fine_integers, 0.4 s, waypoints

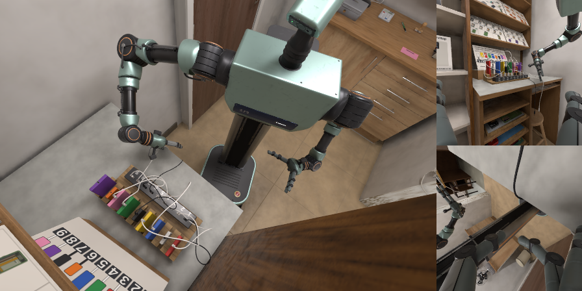R 217 -310 941, -34 67 -66, -5 -72 -70, 60, tips 0 -14 145, 12 104 128, -12 22 147. L 165 169 947, 56 -80 20, -81 -58 -5, 126, tips 0 96 132, 12 -103 128, -12 -103 128. Base. Camera 585 -99 1848, -44 -3 -90, -31 94 12
21700,-30987,94089,-23296,-1105,4390,6012,0,-1426,14516,1151,10360,12828,-1152,2231,14664,16469,16933,94723,14389,-7962,18074,12610,0,9612,13243,1151,-10332,12795,-1151,-10331,12796,0,0,0

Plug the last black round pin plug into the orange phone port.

21666,-30945,94151,-23295,-1087,4401,6003,0,-1481,14508,1152,10361,12829,-1152,2240,14659,16458,16932,94725,14382,-7974,18083,12610,0,9604,13249,1152,-10338,12788,-1152,-10337,12788,-2,-9,0
